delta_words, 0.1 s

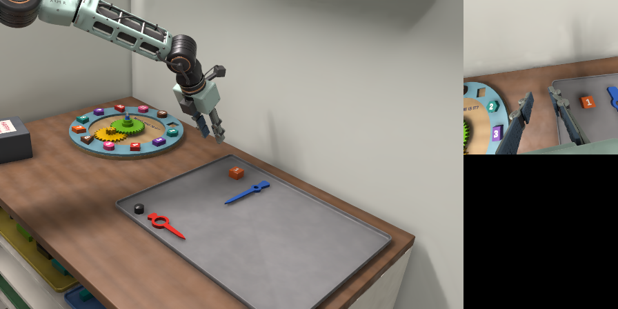R -11 557 1182, 28 87 41, 82 1 -57, 39. Base. Camera 639, 4 46 89, 100 -8 0

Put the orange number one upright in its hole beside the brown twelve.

R right 32 down 5 near 44 cw 1 B500500500
